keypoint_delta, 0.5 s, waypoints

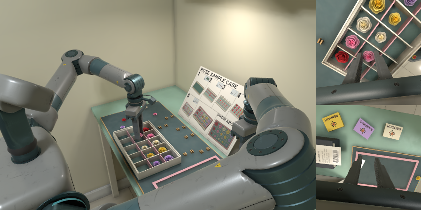R 264 554 583, 0 100 0, -89 0 -46, 34. L -119 661 906, 0 100 0, -31 0 -95, 32. Base. Camera 727, -2 49 87, 100 5 0

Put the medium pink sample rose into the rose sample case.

R500500500 L499515501503500506498501492 B500500500
